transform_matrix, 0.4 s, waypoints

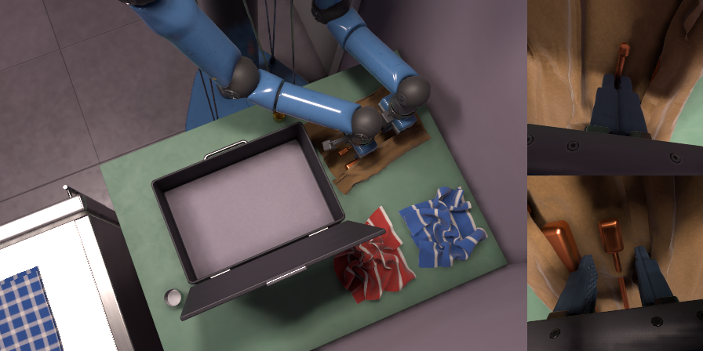R 408 172 14, -1 7 -100, -99 -15 0, 42. L 389 274 32, 2 -6 -100, 99 15 1, 5. Base. Camera 674 -210 1339, -21 8 -97, 37 93 0
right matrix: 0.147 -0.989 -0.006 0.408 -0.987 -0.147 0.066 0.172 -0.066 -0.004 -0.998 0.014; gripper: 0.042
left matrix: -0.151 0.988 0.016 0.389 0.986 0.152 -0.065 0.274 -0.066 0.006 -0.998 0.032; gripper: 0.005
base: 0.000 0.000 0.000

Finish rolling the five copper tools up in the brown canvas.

right matrix: 0.146 -0.989 -0.007 0.406 -0.987 -0.146 0.067 0.171 -0.067 -0.003 -0.998 0.007; gripper: 0.043
left matrix: -0.148 0.989 0.014 0.389 0.986 0.149 -0.073 0.273 -0.074 0.003 -0.997 0.045; gripper: 0.000
